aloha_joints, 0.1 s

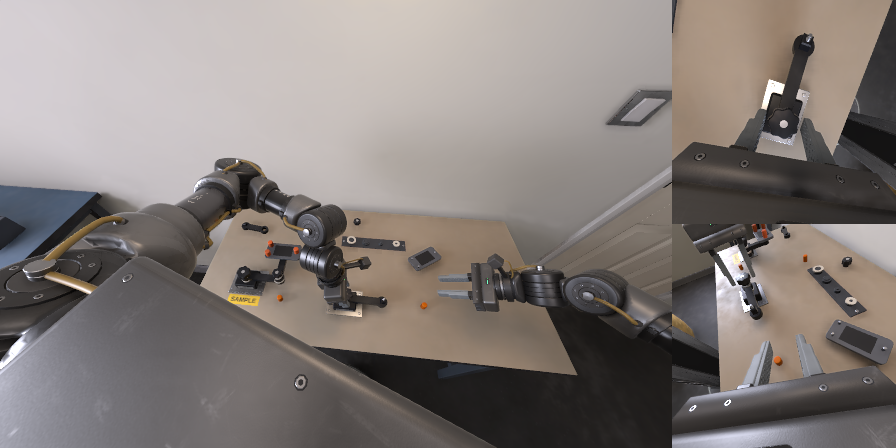R joints 61 45 -87 95 -39 22 -140, 474 -130 111, -10 82 -57, 99 12 1, 34. L joints 65 28 -95 129 -75 -36 -63, 350 112 75, 11 -26 -96, -92 -40 0, 49. Torso joints 815. Head 25 52. Camera 119 32 704, 56 26 -78, 43 -90 0
[1.136, 0.493, -1.658, 2.253, -1.307, -0.631, -1.097, 0.45, 1.071, 0.785, -1.525, 1.663, -0.678, 0.389, -2.450, 0.30, 0.815, 0.440, 0.900]

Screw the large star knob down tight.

[1.244, 0.391, -1.777, 2.227, -1.340, -0.571, -0.856, 0.45, 1.072, 0.786, -1.523, 1.666, -0.679, 0.388, -2.447, 0.30, 0.814, 0.440, 0.900]
